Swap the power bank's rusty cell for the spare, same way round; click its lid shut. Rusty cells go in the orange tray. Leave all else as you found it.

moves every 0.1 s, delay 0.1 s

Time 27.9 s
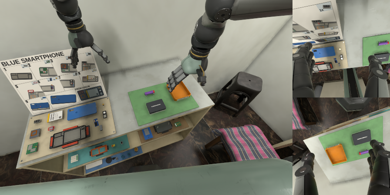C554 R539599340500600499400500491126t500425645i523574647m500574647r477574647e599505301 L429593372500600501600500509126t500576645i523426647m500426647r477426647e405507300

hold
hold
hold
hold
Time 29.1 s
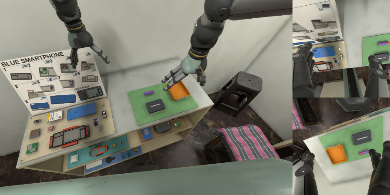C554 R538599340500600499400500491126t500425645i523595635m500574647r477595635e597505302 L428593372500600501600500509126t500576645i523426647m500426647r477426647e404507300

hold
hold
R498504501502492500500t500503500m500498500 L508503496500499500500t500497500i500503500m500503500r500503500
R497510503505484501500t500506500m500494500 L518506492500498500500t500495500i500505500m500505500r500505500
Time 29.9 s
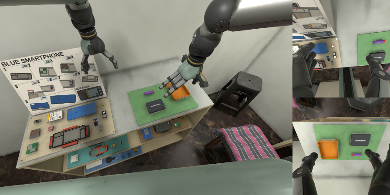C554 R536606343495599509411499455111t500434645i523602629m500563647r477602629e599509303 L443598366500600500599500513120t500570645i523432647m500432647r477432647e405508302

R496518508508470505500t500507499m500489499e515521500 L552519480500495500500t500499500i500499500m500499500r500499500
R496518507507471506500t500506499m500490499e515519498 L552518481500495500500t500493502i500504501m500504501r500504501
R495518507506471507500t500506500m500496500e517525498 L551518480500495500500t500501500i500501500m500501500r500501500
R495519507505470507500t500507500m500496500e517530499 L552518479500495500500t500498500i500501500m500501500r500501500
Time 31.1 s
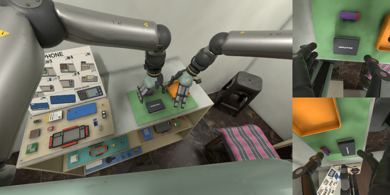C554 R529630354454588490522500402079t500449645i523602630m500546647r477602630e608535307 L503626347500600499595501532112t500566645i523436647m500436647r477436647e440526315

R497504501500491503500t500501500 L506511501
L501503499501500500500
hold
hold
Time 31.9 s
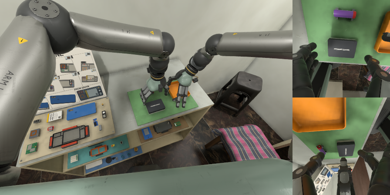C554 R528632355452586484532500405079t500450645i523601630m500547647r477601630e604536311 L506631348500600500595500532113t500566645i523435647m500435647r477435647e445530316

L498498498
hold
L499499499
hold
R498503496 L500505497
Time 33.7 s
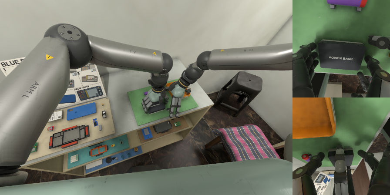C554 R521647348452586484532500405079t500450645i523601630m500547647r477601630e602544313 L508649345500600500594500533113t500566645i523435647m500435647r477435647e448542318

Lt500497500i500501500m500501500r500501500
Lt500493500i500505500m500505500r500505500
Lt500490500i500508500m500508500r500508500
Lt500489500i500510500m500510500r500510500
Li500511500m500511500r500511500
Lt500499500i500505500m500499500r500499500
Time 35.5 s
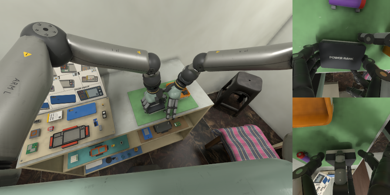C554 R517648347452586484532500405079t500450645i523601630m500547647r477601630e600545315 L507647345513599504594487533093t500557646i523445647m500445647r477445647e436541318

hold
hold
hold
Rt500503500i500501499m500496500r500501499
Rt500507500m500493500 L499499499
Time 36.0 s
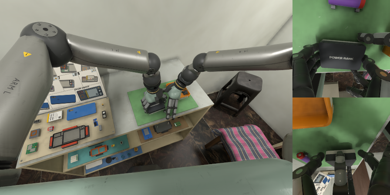C554 R517648347452586484532500405079t500450645i523601630m500547647r477601630e600545315 L507647345513599504594487533093t500557646i523445647m500445647r477445647e435541318

Rt500510500m500490500
Rt500510500m500489500
Rt500508500m500488500
Rt500504500m500492499
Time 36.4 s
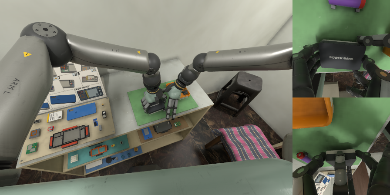C554 R517648347452586484532500405065t500457645i523601631m500539647r477601631e600545315 L507647345513599504594487533093t500557646i523445647m500445647r477445647e435541319

Rt500517498i500499501m500473494r500499501
Rt500530493i500496503m500457485r500496503
Rt500534491i500493506m500453481r500493506 L499497499
Rt500536490i500493506m500452480r500493506 L499495499
Ri500494505r500494505 L498493499
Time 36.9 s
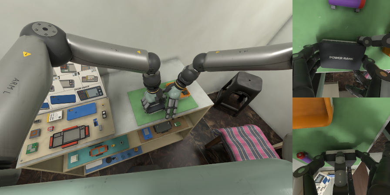C554 R517648347452586484532500405061t500458645i523597634m500537647r477597634e600545315 L507647345513599504594487533093t500557646i523445647m500445647r477445647e435541318

Ri500494504r500494504 L498492499
L498492499
L498492498
Ri500496502r500496502 L498491498
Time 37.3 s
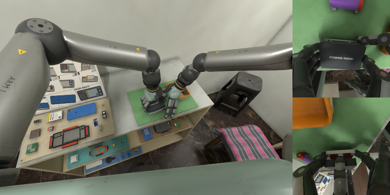C554 R517648347452586484532500405061t500459645i523589640m500537646r477589640e600545315 L506644345513599504594487533093t500557646i523445647m500445647r477445647e435539318

Ri500495503r500495503 L498489498
L498490498
Ri500495503r500495503
hold
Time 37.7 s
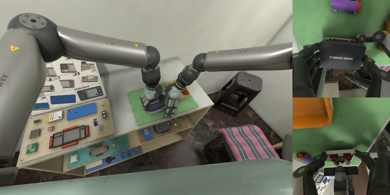C554 R517648347452586484532500405061t500459645i523585642m500537646r477585642e600545315 L506640345513599505594487533093t500557646i523445647m500445647r477445647e433537318

hold
hold
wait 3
L491493496
L481487492
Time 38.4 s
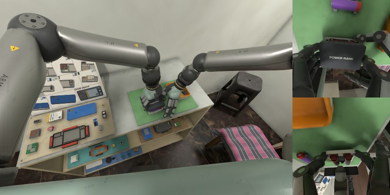C554 R517648347452586484532500405061t500459645i523582644m500537646r477582644e600545315 L506640344513599504594487533093t500557646i523445647m500445647r477445647e433537318

L470485489500500501500
R499499498500500499500 L462487485499500502500e469487494
R499499498502500494500 L455491482499500503500e467488492
R498500499504500489500 L451495481498500504500e465489490
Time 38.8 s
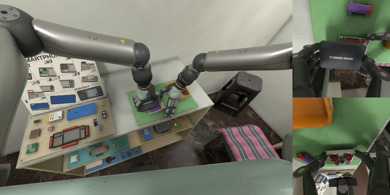C554 R517648347452586484532500405061t500459645i523582644m500537646r477582644e600545315 L497636341512599504594488533093t500557646i523445647m500445647r477445647e422532316

R496500499504500487500 L448497480498500505500
R496500499504500487500 L449497480498500505500
R497501498505500486500 L453497481498500505500
R498501498505500487500 L461498484498500504500
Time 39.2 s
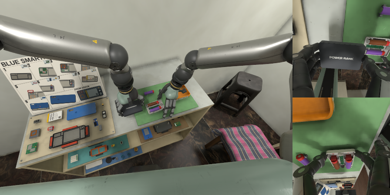C554 R517648347468594489532500405061t500459645i523582644m500537646r477582644e593540319 L473633332505600502594495533093t500557646i523445647m500445647r477445647e406527311

R499500499503500492500 L471498488499500503500
R500500499 L480499492499500502500
L490499495
hold
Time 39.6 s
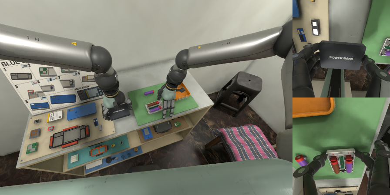C554 R517649347480598493532500405061t500459645i523582644m500537646r477582644e587538322 L460633327501600500594499533093t500557646i523445647m500445647r477445647e397526307

L500499499500500501500
hold
hold
hold
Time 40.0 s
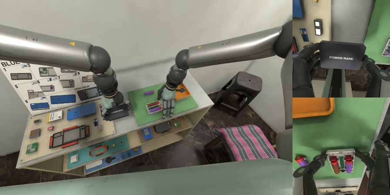C554 R517649347480598493532500405061t500459645i523582644m500537646r477582644e587538322 L459633327500600500594500533093t500557646i523445647m500445647r477445647e397526306

hold
R500499498
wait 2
Rt500526494m500461487
Rt500509499m500486498
Rt500499500m500500501
Rm500501500
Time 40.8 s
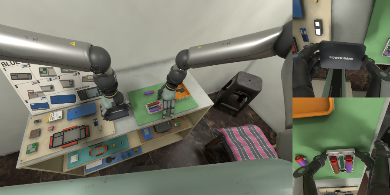C554 R517649347480598493532500405062t500458645i523582644m500537647r477582644e587538322 L459633327500600500594500533093t500557646i523445647m500445647r477445647e397526306

hold
Rt500499500m500500499
R500499499t500498500m500502500
Rt500493500i500507496m500507500r500507496
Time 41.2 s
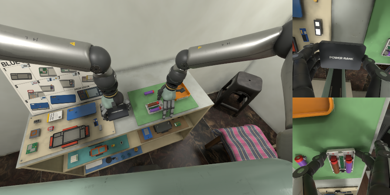C554 R517649347480598493532500405066t500456645i523582644m500540647r477582644e587538322 L459633327500600500594500533093t500557646i523445647m500445647r477445647e397526306

Rt500495500i500512493r500512493
Rt500497500i500515490m500505500r500515490
R500498499i500513490r500513490
R499491499i500509492r500509492
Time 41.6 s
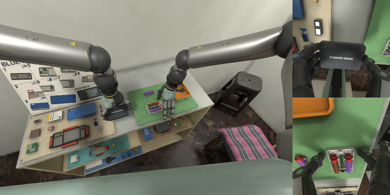C554 R517649347480598493532500405077t500452645i523592638m500546647r477592638e587538322 L459633327500600500594500533093t500557646i523445647m500445647r477445647e397526307

R497483498500500499500i500506495r500506495
R491479497502500494500i500504497r500504497
R484480495504500489500
R481482493505500487500e456481510
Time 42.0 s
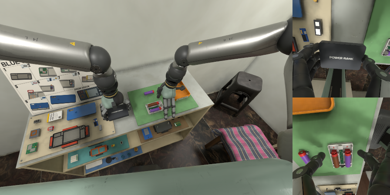C554 R515644346483598494532500405077t500452645i523602630m500546647r477602630e584534322 L459633327500600500594500533093t500557646i523445647m500445647r477445647e397526307

R482486493504500488500e457484508
R489491496503500492500e470491505
R497497498e488498502 L501499499
Ri500500499r500500499
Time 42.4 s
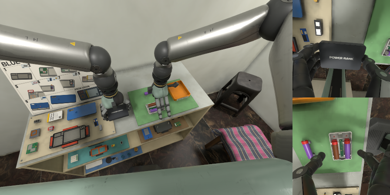C554 R510638344499600500532500405077t500452645i523602630m500546647r477602630e570527325 L459633327500600500594500533093t500557646i523445647m500445647r477445647e398526307

hold
R500499499i500501499r500501499
Ri500504496r500504496
R499499499i500504496r500504496
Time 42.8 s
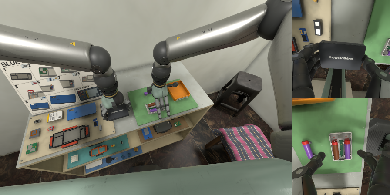C554 R509638344500600500532500405077t500452645i523599632m500546647r477599632e569527325 L459633327500600500594500533093t500557646i523445647m500445647r477445647e397526307

R499499499
Ri500504497r500504497
hold
Ri500503497r500503497
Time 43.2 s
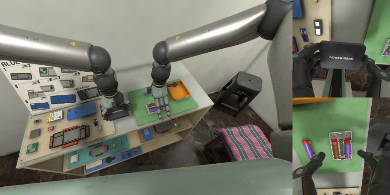C554 R509638344500600500532500405077t500452645i523600631m500546647r477600631e569527325 L459633327500600500594500533093t500557646i523445647m500445647r477445647e397526307

Ri500501499r500501499
R500500500t500503500m500497500
R499500500t500507500m500493500
R498501500t500510500m500490500
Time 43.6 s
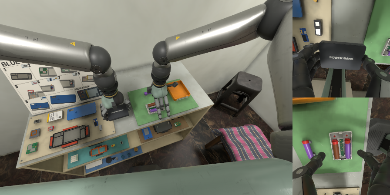C554 R509638344500600500532500405075t500453645i523603629m500545647r477603629e569527325 L459633327500600500594500533093t500557646i523445647m500445647r477445647e397526307

R498501501t500510500m500489500
R498502501t500511500m500488500
R497502501t500511500m500488500
R497501501t500512500m500488500
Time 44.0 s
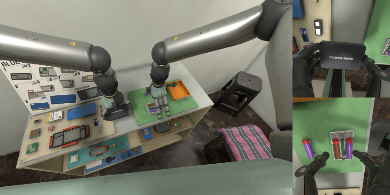C554 R508639345500600500532500405054t500462645i523603629m500534647r477603629e568528325 L459633327500600500594500533093t500557646i523445647m500445647r477445647e397526307

R498501501t500512500m500488500
R498501501t500511500m500494500
R498502501t500505500m500495500
R498501501t500501500
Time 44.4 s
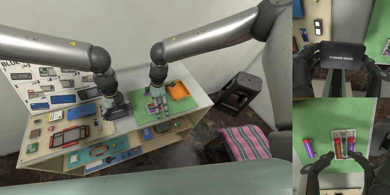C554 R507640346500600500532500405029t500475645i523603629m500521647r477603629e567529326 L459633327500600500594500533093t500557646i523445647m500445647r477445647e397526307

R498501501t500505498i500498502m500490497r500498502
R497501501t500502500i500499500m500499500r500499500
R497502500m500501500
R498501500
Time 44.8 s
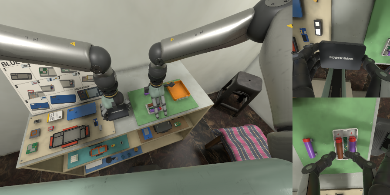C554 R506641347500600500532500405019t500479644i523601630m500516646r477601630e565529326 L459633327500600500594500533093t500557646i523445647m500445647r477445647e397526307

R498501501
R498501501i500500501r500500501
R499501501i500501500r500501500
R499500500
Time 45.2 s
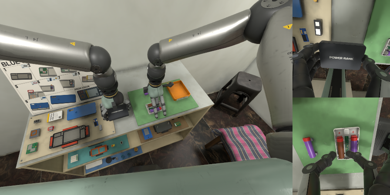C554 R505642347500600500532500405022t500479645i523603629m500519647r477603629e564530327 L459633327500600500594500533093t500557646i523445647m500445647r477445647e397526307

hold
hold
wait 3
R502500499
hold
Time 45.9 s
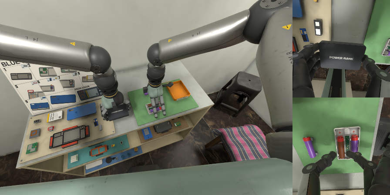C554 R505642348500600500532500405022t500479645i523601630m500519647r477601630e564530327 L459633327500600500594500533093t500557646i523445647m500445647r477445647e397526307

hold
hold
R500504499
R499510500
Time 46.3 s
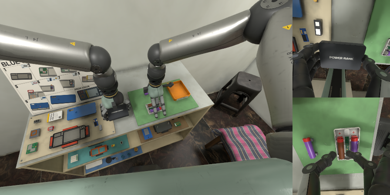C554 R505642348500600500532500405022t500479645i523601630m500519647r477601630e564531327 L459633327500600500594500533093t500557646i523445647m500445647r477445647e397526307

R499511499
R500509499
R501508499
R501507499
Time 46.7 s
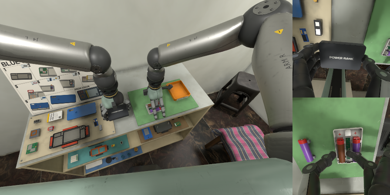C554 R505647348500600500532500405022t500479645i523601630m500519647r477601630e563533327 L459633327500600500594500533093t500557646i523445647m500445647r477445647e397526307

R500504499
hold
R500500499
hold
Rt500502500m500499500
Rt500505500m500496500
R500501499
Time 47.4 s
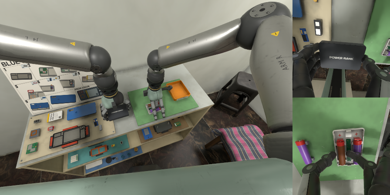C554 R505648348500600500532500405021t500479645i523601630m500518646r477601630e563535328 L459633327500600500594500533093t500557646i523445647m500445647r477445647e397526307

Rt500505500m500496500
Rt500505500m500499500
Rt500505500m500501500
Rt500506500
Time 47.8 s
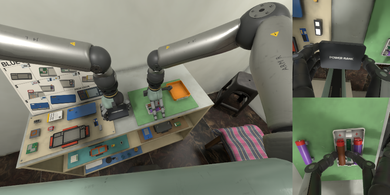C554 R505649348500600500532500405015t500483645i523601630m500516647r477601630e563535328 L459633327500600500594500533093t500557646i523445647m500445647r477445647e397526307

Rt500511495i500499500m500483493r500500499
Rt500521489i500497502m500466482r500497502
Rt500528482i500494505m500456470r500494505
R501500498t500526484i500495504m500458472r500494505
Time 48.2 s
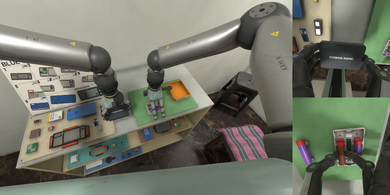C554 R505649348500600500532500405009t500487644i523598633m500514646r477599633e563535328 L459633327500600500594500533093t500557646i523445647m500445647r477445647e397526307

R501495498t500526485i500496503r500495503
R501489499i500496502r500496503
R500482500i500497502
R502478500r500495503
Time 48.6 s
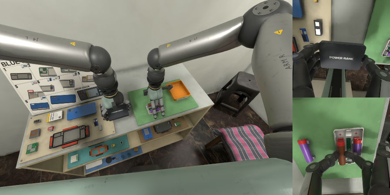C554 R505646348500600500532500405009t500487644i523589640m500514646r477591639e563534327 L459633327500600500594500533093t500557646i523445647m500445647r477445647e397526306

R510475505r500498501e508484495
R521475511e515482493
R535484519r500498501
R546495526r500496502
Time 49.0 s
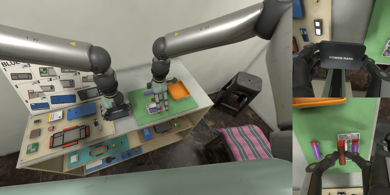C554 R511636351500600500532500405009t500487644i523587641m500514646r477588640e568527325 L459633327500600500594500533093t500557646i523445647m500445647r477445647e397526307

R551501529e532511494
R551501528i500502499r500496502
R548501526r500496502e523512495
R543499524500500499500e518512496
